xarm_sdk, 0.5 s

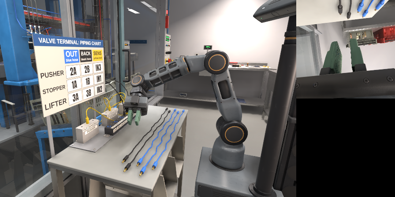R 442 223 126, -16 74 -66, -98 -21 0, 19. Base. Camera 139 861 408, 34 -90 -26, -93 -36 1
arm.set_servo_cartesian([442.1, 223.0, 125.7, 179.9, 48.7, -78.2])
arm.set_gripper_position(176)
base.move(0.0, 0.0, 0.0)

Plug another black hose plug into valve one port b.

arm.set_servo_cartesian([435.5, 243.3, 72.3, 180.1, 58.5, -88.3])
